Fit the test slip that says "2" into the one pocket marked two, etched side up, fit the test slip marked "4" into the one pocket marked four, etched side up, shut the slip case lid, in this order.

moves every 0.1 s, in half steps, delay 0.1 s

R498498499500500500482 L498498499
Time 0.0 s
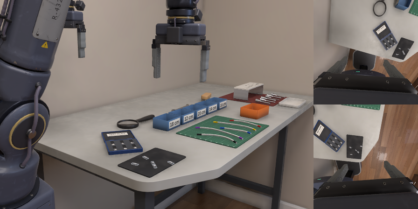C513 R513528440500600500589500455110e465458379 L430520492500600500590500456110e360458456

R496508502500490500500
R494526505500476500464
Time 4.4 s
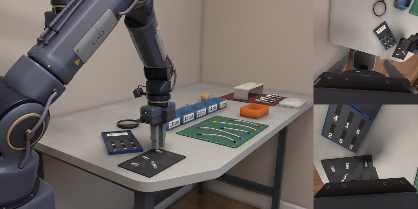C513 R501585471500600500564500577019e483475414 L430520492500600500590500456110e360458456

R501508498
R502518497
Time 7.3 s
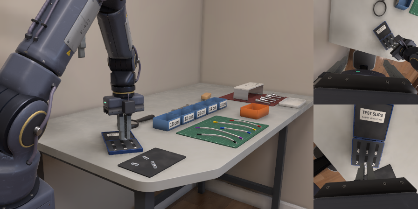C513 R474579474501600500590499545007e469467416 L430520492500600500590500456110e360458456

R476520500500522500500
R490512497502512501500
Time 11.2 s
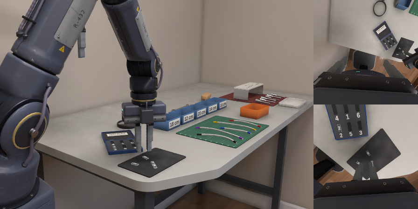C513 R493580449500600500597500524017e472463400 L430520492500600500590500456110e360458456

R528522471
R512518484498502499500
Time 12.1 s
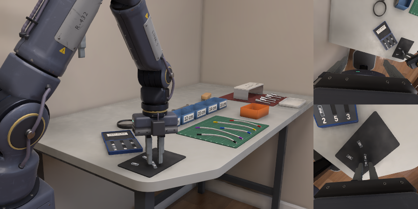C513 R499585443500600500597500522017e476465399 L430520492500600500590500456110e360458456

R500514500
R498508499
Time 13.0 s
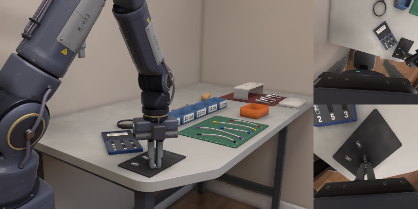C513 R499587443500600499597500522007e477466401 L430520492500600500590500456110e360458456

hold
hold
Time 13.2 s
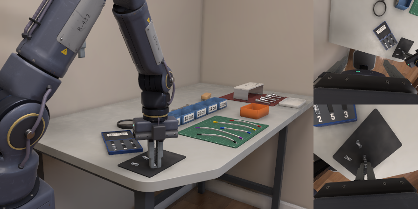C513 R499587443500600499597500522007e477466401 L430520492500600500590500456110e360458456

R497484500
R495468504
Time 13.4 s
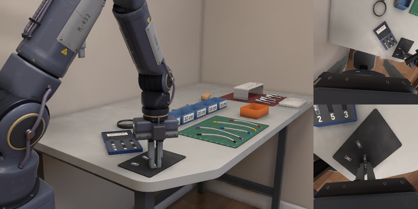C513 R499587443500600499597500522007e477466401 L430520492500600500590500456110e360458456

R480456520501498498500
R465456539
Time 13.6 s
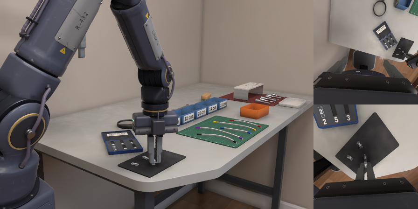C513 R498583444500600500597500522007e476465399 L430520492500600500590500456110e360458456

R448470559500498500500
R435488574
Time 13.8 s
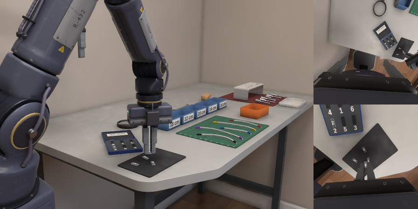C513 R494579450501600500597499523007e473463399 L430520492500600500590500456110e360458456

R430498581500498500500
R429498582
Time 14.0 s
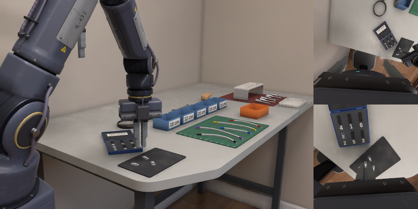C513 R487578458500600500597500524007e472464403 L430520492500600500590500456110e360458456

R429500582502498501500
R430504578
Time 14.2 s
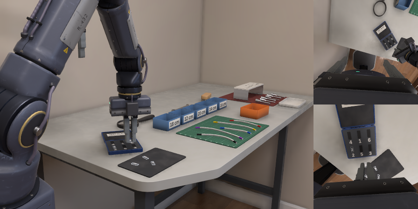C513 R479578467500600500597500525007e470465410 L430520492500600500590500456110e360458456

R437512571500498500500
R448520559
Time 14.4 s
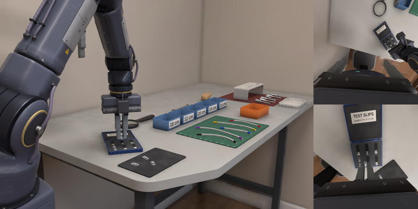C513 R472579476500600500597500525007e468467416 L430520492500600500590500456110e360458456

R464524540500498500500
R479520522
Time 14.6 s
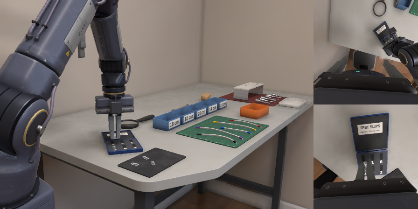C513 R468581481500600499597500526007e466469423 L430520492500600500590500456110e360458456

R491512509503498500500
R497506500
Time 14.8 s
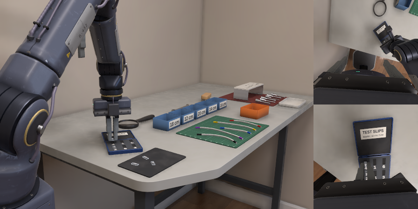C513 R465584484500600499596500526007e465471426 L430520492500600500590500456110e360458456

hold
hold
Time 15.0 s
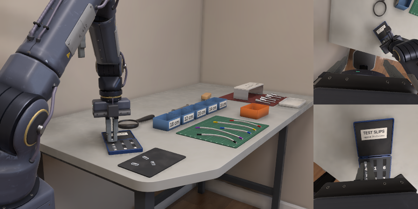C513 R465584484500600500596500527007e465471427 L430520492500600500590500456110e360458456

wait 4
R501500498
hold
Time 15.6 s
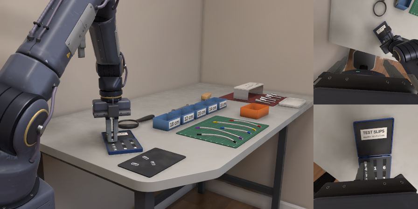C513 R465584484500600500596500527007e465471427 L430520492500600500590500456110e360458456

hold
R498498499
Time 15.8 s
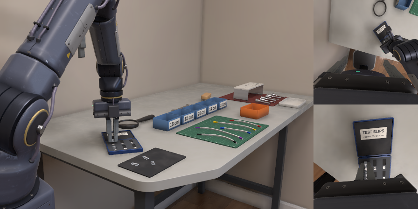C513 R465585484500600500596500527007e465472427 L430520492500600500590500456110e360458456

hold
R498502499
R498504499
R498506499
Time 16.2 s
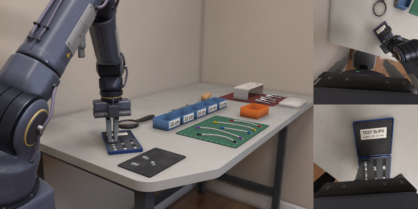C513 R465585484500600500596500527007e465472427 L430520492500600500590500456110e360458456

hold
hold
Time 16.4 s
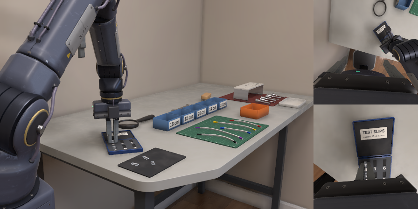C513 R465585484500600500596500527007e465472427 L430520492500600500590500456110e360458456

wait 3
R497498498
hold
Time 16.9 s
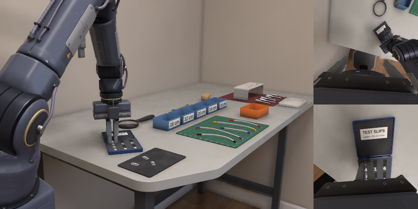C513 R465586484500600500596500527007e465472427 L430520492500600500590500456110e360458456

hold
hold
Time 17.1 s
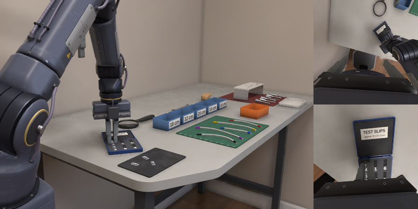C513 R465586484500600500596500527007e465472427 L430520492500600500590500456110e360458456

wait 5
R498500499500500500507
hold
hold
hold
R500498497
hold
hold
hold
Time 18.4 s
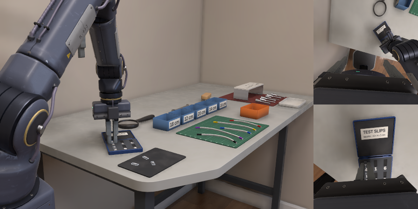C513 R465586484500600500596500527007e465472427 L430520492500600500590500456110e360458456

hold
hold
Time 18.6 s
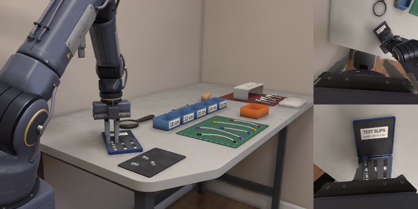C513 R465586484500600500596500527014e465472427 L430520492500600500590500456110e360458456

R499490502
R498476503
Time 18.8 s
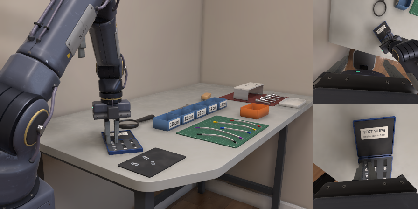C513 R465586484500600500596500527014e465472427 L430520492500600500590500456110e360458456

R498474503
Re524506490
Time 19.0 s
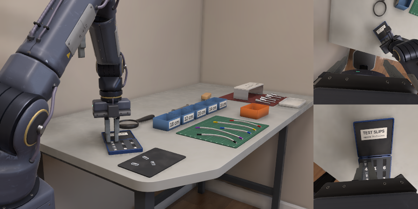C513 R465584484500600500596500527014e465471426 L430520492500600500590500456110e360458456

Re544516490
Re549520490
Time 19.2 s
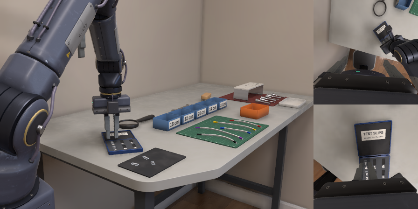C513 R465582484500600500596500527014e466471425 L430520492500600500590500456110e360458456

Re545522493
Re543524491
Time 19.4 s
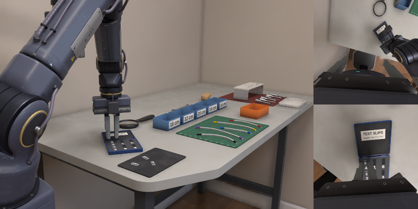C513 R465582484500600500596500527014e472473424 L430520492500600500590500456110e360458456

Re543526491
Re545530493
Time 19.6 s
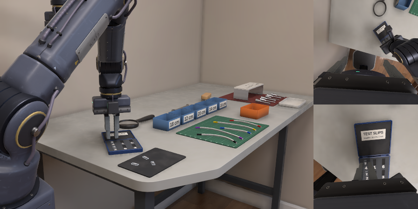C513 R465582484500600500596500527014e476476423 L430520492500600500590500456110e360458456

R499496502498500499540e541532497
R499488526490500497540e517536527
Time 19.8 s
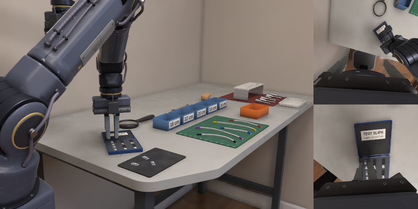C513 R465582484500600500596500527014e481479422 L430520492500600500590500456110e360458456

R498478555480500493540e486542564
R497482574471500492540
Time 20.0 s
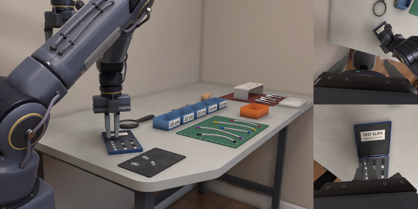C513 R465581486501600497596500527014e483482424 L430519491500600500590500456110e360458456

R496492578465500490540
R496500571465500490540
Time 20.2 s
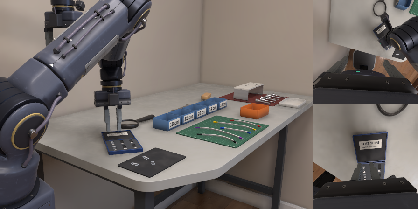C513 R465579495504599486596500527031e480488433 L430520492500600500590500456110e360459456

R497506557468500490540
R500510549471500489540
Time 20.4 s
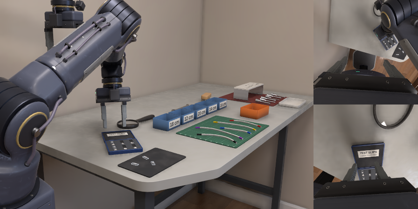C513 R465579503507596473596501527060e473497445 L430520492500600500590500456110e360459456

R501514537473500490536
R500516524475498490500
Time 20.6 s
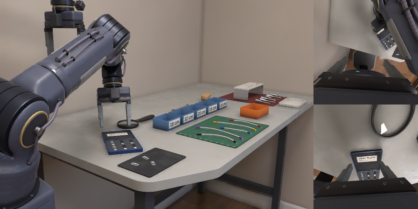C513 R465580508510592462596501526089e465506454 L430520492500600500590500456110e360458456

R497516510483498493500
R499510502492500497500
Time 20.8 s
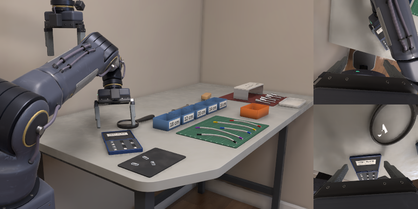C513 R465582511513587453596500527110e457517461 L430520492500600500590500456110e360458456

hold
hold
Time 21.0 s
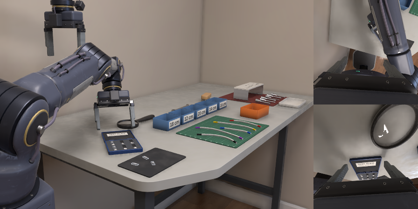C513 R465583512514586450596500527110e454522463 L430520492500600500590500456110e360458456

hold
R500510497
